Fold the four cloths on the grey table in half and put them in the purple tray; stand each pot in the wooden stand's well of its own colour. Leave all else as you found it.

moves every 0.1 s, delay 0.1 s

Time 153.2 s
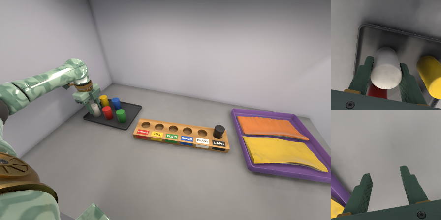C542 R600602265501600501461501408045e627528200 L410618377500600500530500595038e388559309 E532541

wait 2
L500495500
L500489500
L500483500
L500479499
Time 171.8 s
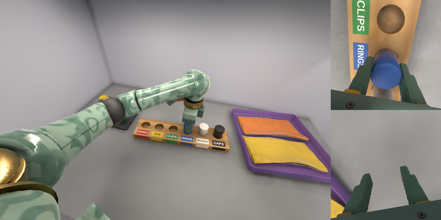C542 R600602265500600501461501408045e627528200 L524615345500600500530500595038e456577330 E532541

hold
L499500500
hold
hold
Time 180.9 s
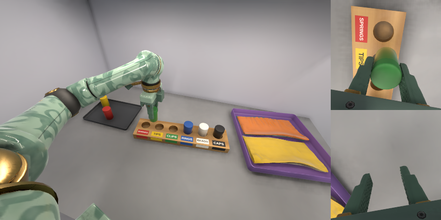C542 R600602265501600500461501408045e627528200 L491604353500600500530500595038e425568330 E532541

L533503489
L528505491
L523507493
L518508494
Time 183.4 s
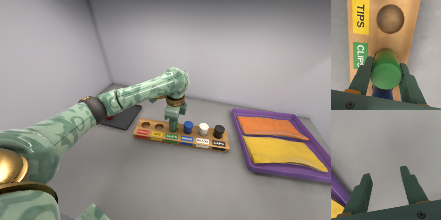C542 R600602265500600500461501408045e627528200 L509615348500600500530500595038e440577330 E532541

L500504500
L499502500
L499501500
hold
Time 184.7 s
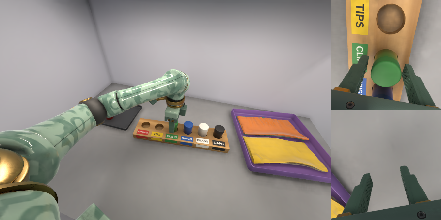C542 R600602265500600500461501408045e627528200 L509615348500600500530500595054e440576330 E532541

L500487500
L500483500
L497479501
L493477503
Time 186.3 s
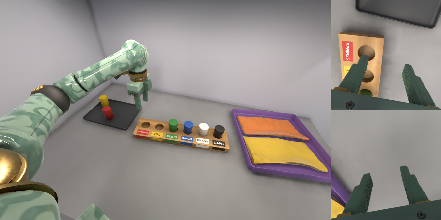C542 R600602265500600501461501408045e627528200 L470599368500600500530500595054e413565326 E532541

L465500518
L465500518
L465500517
L465500517
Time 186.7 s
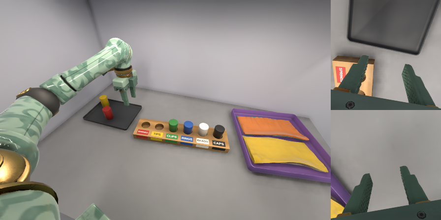C542 R600602265500600501461501408045e627528200 L455599376501600500530500595054e408564323 E532541

L465500518
L465500518
L465500517
L466500517e500502499
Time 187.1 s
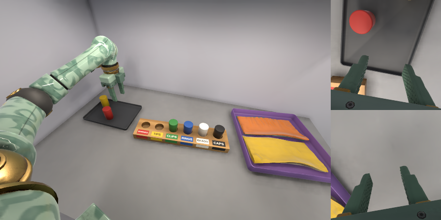C542 R600602265500600501461501408045e627528200 L439599383501600499530500595054e405563322 E532541

L467500516e503503501
L470501515
L474502514
L478503512
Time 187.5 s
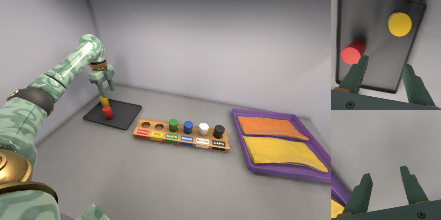C542 R600602265500600501461501408045e627528200 L425600390501600499530501595054e407563323 E532541

L481503509
L484503508
L488503506
L492502504
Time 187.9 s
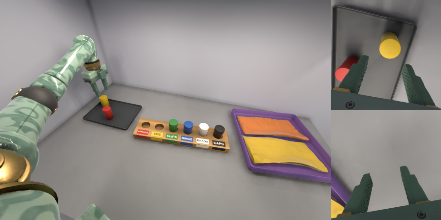C542 R600602265501600501461501408045e627528200 L417602394501600499530500595054e409563325 E532541

L496501502
hold
L499499500
hold
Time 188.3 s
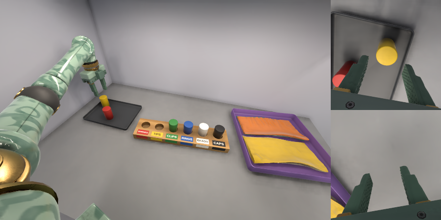C542 R600602265501600501461501408045e627528200 L416602395500600500530500595054e410563325 E532541

hold
L500503500
L500507500
L500512500
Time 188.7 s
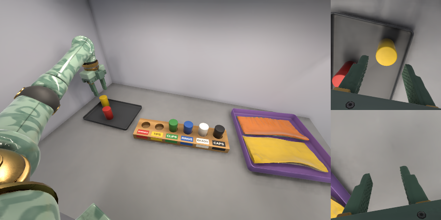C542 R600602265501600501461501408045e627528200 L416603395500600500530500595054e410564325 E532541

L500515500
L500516500
L500516500
L500515499
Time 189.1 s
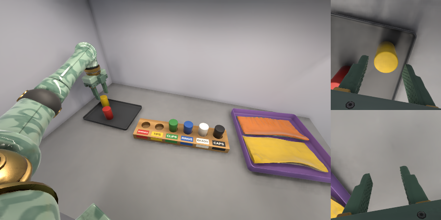C542 R600602265500600501461501408045e627528200 L416610395500600500530500595054e410566324 E532541

L500514499
L500512500
L500509500
L500507499
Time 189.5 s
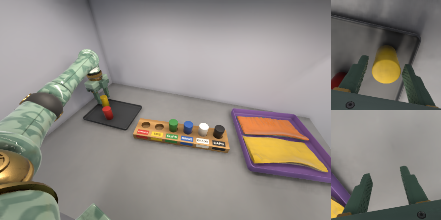C542 R600602265501600501461501408045e627528200 L416616396500600500530500595054e411568324 E532541

L499505499
hold
L500500500
hold
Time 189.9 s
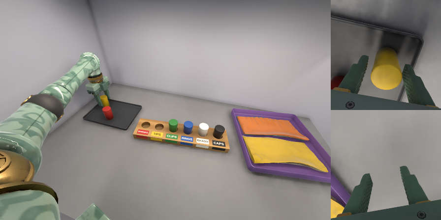C542 R600602265500600501461501408045e627528200 L416618395500600500530500595054e411569324 E532541

hold
L500499499500500500497
hold
L500499500500500500497
L500499500500500500497
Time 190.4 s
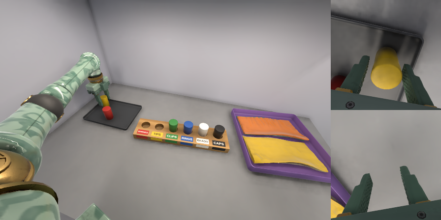C542 R600602265501600501461501408045e627528200 L416618395500600500530500595049e411569324 E532541

L500500500500500500497
L499500499501500500497
L500499499501500500497
L500499500500500500497
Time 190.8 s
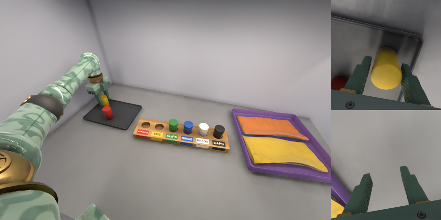C542 R600602265501600500461501408045e627528200 L416618395500600500530499595043e410569323 E532541

L500500500500500500497
L500500499500500500497
L499499499500500500497
L499499500500500500497
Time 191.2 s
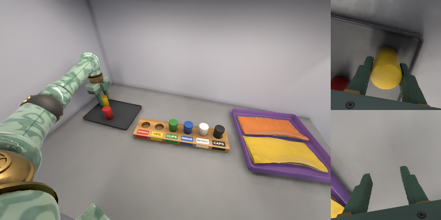C542 R600602265501600500461501408045e627528200 L416618395500600500530500595038e410569323 E532541

hold
L500500499500500500497
L500499499
hold
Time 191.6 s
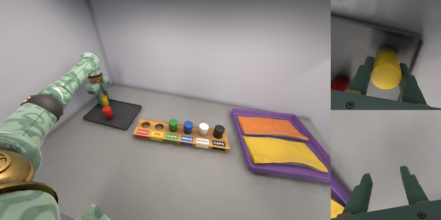C542 R600602265501600501461501408045e627528200 L416618395500600500530500595038e410569323 E532541

hold
hold
L500495500
L500489500
L500483499
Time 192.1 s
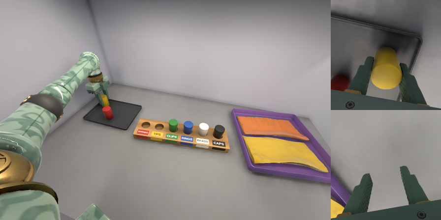C542 R600602265501600500461501408045e627528200 L416616395500600500530500595038e410568323 E532541

L500479499
L502475498
L505471497
L512470492
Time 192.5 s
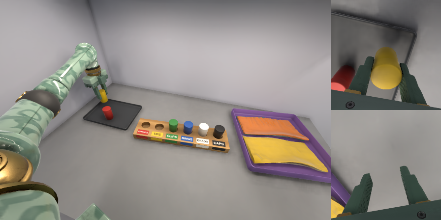C542 R600602265501600500461501408045e627528200 L417605395500600500530500595038e409565324 E532541

L520473488
L528482483
L535491479
L538497477
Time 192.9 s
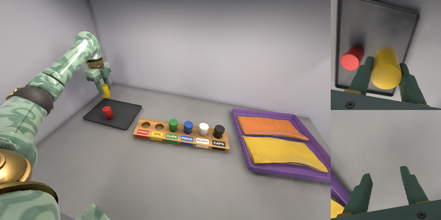C542 R600602265501600500461501408045e627528200 L428597388500600501530499595038e405563322 E532541

L538500477
L538502477
L538502478
L538503478
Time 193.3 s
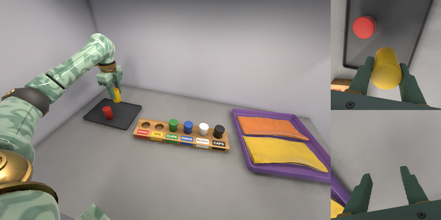C542 R600602265501600500461501408045e627528200 L445598379499600501530499595038e405563322 E532541

L538504477
L538505477
L538505478
L537506478e515508506
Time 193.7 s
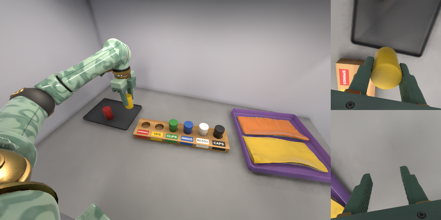C542 R600602265501600500461501408045e627528200 L461600369500600501530499595038e408564324 E532541

L536506478e517508507
L534506479e517508507
L532506481
L530506483
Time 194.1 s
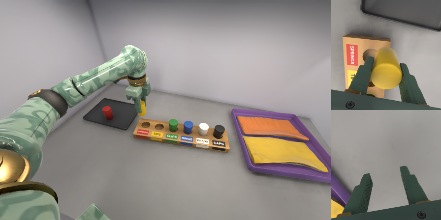C542 R600602264501600500461501408045e627528200 L477602360500600500530500595038e416567327 E532541

L527506484
L523506486
L520507488
L516507490
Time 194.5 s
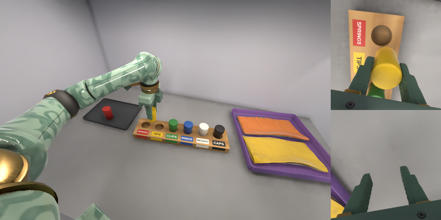C542 R600602264501600500461501408045e627528200 L487606354500600500530500595038e422569329 E532541

L514507491
L511505493
L508504495
L504502497
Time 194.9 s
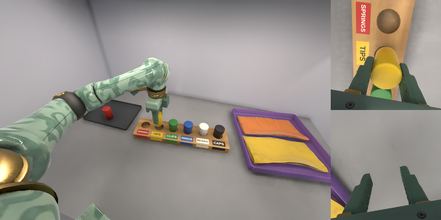C542 R600602264501600500461501408045e627528200 L492608351500600500530500595038e426571329 E532541

L501500498
hold
hold
L500500500
L500502500
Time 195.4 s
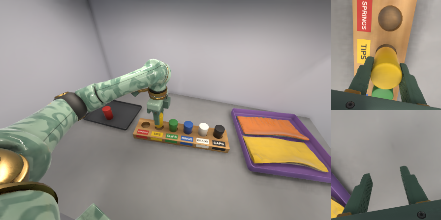C542 R600602265500600501461501408045e627528200 L493609351500600500530500595038e426571329 E532541

L500503499
L499504499
L499504500
L500503500
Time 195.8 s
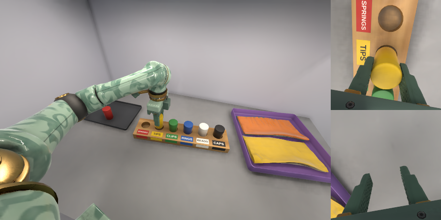C542 R600602264500600500461501408045e627528200 L493610351500600500530500595038e426573329 E532541

L500503500
L500503500
L500503499e501506498
L500503499
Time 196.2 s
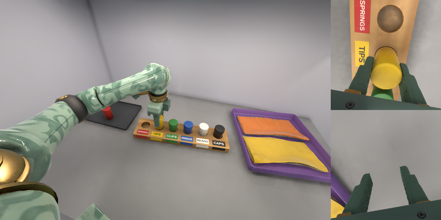C542 R600602264500600500461501408045e627528200 L493612351500600500530500595038e426574328 E532541

L499505500
L499506500
L500506500
L500506500
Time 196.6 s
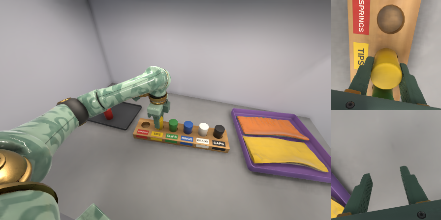C542 R600602264501600501461501408045e627528199 L493615351500600500530500595038e426576327 E532541

L500504499
L500502499
hold
hold
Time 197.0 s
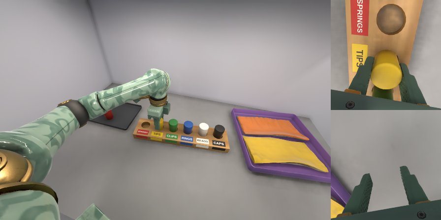C542 R600602264500600501461501408045e627528199 L493616351500600500530500595038e426577327 E532541

hold
L500498500500500500509
L500498500500500500516
L499497499
L499496499
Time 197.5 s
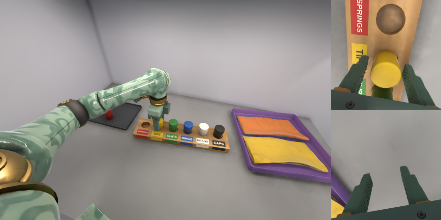C542 R600602264500600500461501408045e627528199 L493616351500600500530500595054e426577327 E532541

L500493500
L500490500
L499486499
L499482499
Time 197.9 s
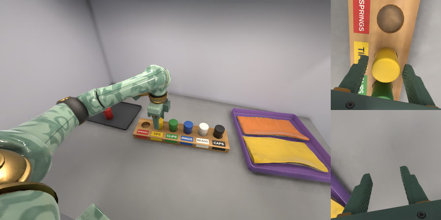C542 R600602264500600500461501408045e627528199 L493611351500600500530500595054e426574328 E532541

L496478501
L491476503
L482479505
L473483508
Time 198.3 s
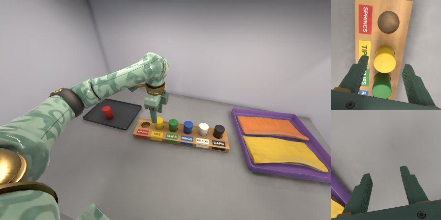C542 R600602264500600501461501408045e626528200 L488602352500600500530500595054e422567330 E532541

L468489510e478493493
L467494510e476497490
L467498510e477497490
L466499511e477497489
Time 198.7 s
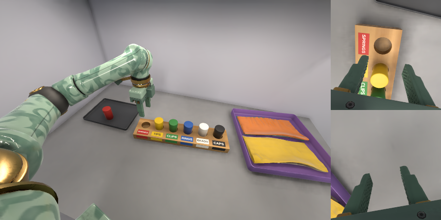C542 R600602265500600501461501408045e627528200 L474599357500600500530500595054e412565326 E532541

L466500511
L466500511
L466500510
L466500510
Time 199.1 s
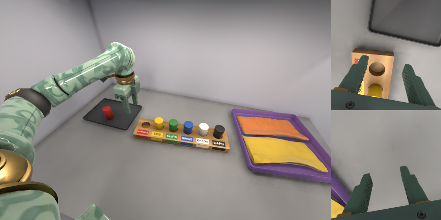C542 R600602265500600501461501408045e627528200 L459599362500600500530500595054e403563321 E532541

L466500511
L466500511
L467501510
L467501510
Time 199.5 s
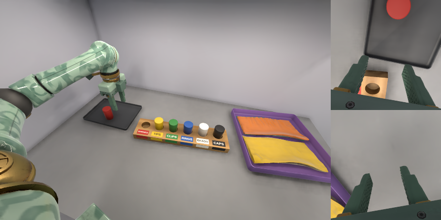C542 R600602265500600501461501408045e627528200 L445600366500600500530500595054e395559315 E532541

L469502510
L473503508
L477504507
L481504506
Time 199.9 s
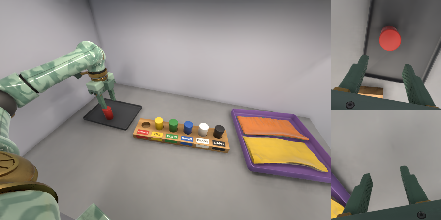C542 R600602265500600501461501408045e627528200 L433601370500600500530500595054e391556312 E532541

L486503504
L490502502
L495501501
L498500500
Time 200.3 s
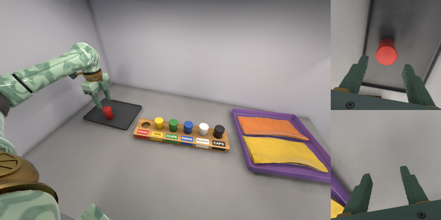C542 R600602265500600501461501408045e627528200 L428602372500600500530500595054e390555311 E532541

hold
hold
L500503500
L501507500
L501512500
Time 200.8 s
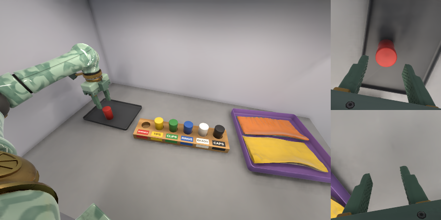C542 R600602265501600501461501408045e627528200 L428604372500600500530500595054e390556311 E532541

L501515500
L500516500
L500516500
L500516499
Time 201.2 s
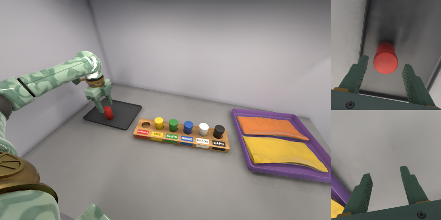C542 R600602265501600501461501408045e627528200 L428611372500600500530500595054e390558311 E532541

L500514499
L500512499
L500509500e501508499
L500507500e501508499
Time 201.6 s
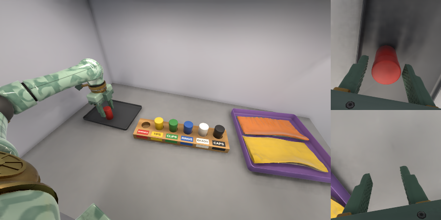C542 R600602265500600501461501408045e627528200 L428617372500600500530500595054e390560310 E532541

L500505500e501503500
hold
hold
L500500499
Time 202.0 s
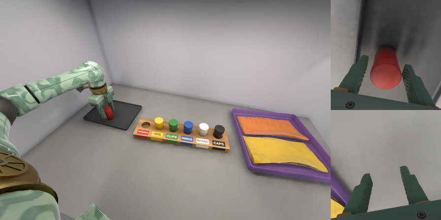C542 R600602265500600501461501408045e627528200 L428618372500600500530500595054e390561310 E532541

hold
L500499500500500500497
L500499500
L500500500500500500497
hold
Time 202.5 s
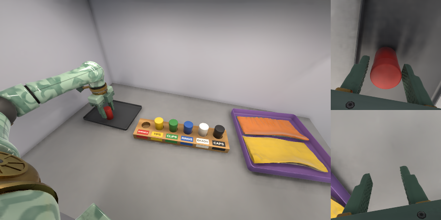C542 R600602265500600501461501408045e627528200 L428618372500600500530500595048e391561310 E532541

L500499499500500500497
hold
L499499499500500500497
L499500500
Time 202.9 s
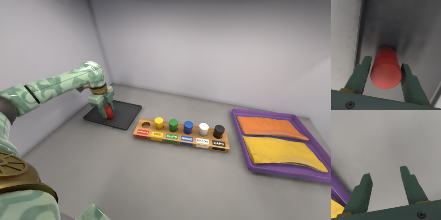C542 R600602265500600501461501408045e627528200 L428618372500600500530500595042e390561310 E532541

L500500500500500500497
hold
L500499499500500500497
hold
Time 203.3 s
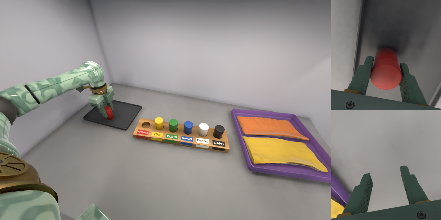C542 R600602265500600500461501408045e627528200 L428618372500600500530500595038e390561310 E532541

L500500500500500500497
hold
hold
L500494499
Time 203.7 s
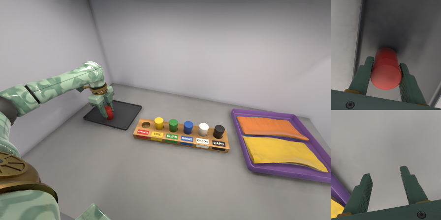C542 R600602265501600501461501408045e627528200 L428618372500600500530500595038e391561310 E532541

L500488499
L501481499
L503476499
L511475496
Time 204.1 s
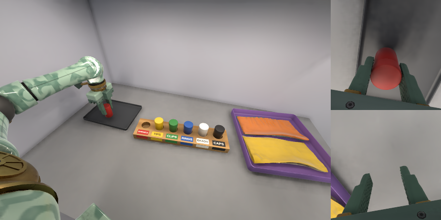C542 R600602265501600500461501408045e627528200 L429611372500600500530500595038e390559311 E532541

L520477492
L529484488
L534492487
L536497486
